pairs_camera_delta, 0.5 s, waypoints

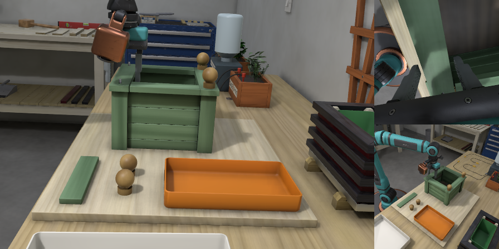R -155 -113 961, -6 94 33, 100 4 6, 58. Camera 396, 6 -94 -33

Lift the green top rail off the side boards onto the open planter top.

position x=+0 y=+0 z=+1 grip=-25
